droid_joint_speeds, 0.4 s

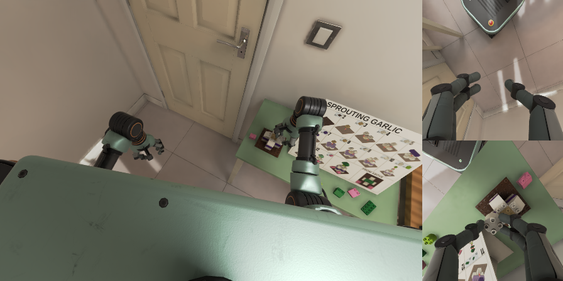R joints 15 1 91 1 -104 -30, 500 -241 858, 2 1 -100, 87 50 2, 22, tips 0 -21 144, 12 18 146, -12 19 146. L joints -18 25 124 24 -103 -34, 318 309 867, 0 0 -100, -67 74 0, 42, tips 0 30 146, 12 -29 147, -12 -28 146. Torso joints 791. Base. Camera 114 12 1531, 43 8 -90, 19 -98 0

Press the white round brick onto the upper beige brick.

[0.19, -0.08, -0.39, -0.07, 0.19, 0.17, 0.94, 0.000, 0.000, 0.000, 0.000, 0.000, 0.000, 0.000, 0.000, 0.000, 0.00, 0.00, 0.00, 0.00, 0.00, 0.00, 0.67, 0.000, 0.000, 0.000, 0.000, 0.000, 0.000, 0.000, 0.000, 0.000, 0.000, 0.000, 0.000, 0.000]
